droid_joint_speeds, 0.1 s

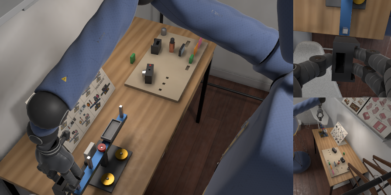R joints 115 -17 -102 94 -69 22 4, 527 380 254, 0 0 -100, -95 -30 0, 28, tips 0 -25 176, 15 26 177, -15 25 177. Torso joints 713. Base. Camera 21 590 1156, 43 -52 -73, -77 -64 0

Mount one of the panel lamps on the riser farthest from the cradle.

[-0.01, 0.05, -0.01, 0.05, 0.00, -0.02, -0.01, 0.91, 0.000, 0.000, 0.000, 0.000, 0.000, 0.000, 0.000, 0.000, 0.000, 0.000, 0.000, 0.000, 0.00]
